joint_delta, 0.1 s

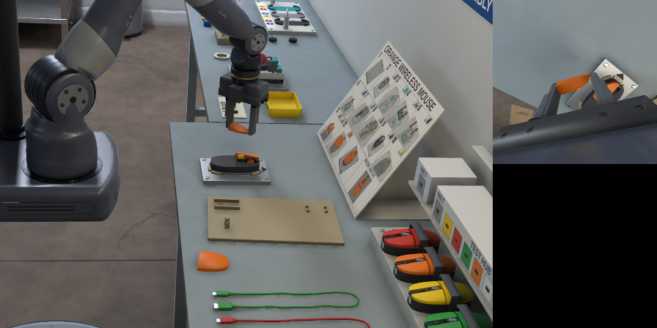R joints -28 42 89 0 49 -24, 465 214 881, 0 0 -100, 79 -62 0, 52. Torso joints 503. Base. Camera 176 -1511 1697, 16 87 -46, 99 -14 8

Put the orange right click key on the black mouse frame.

R555477532499492284492 B500500500
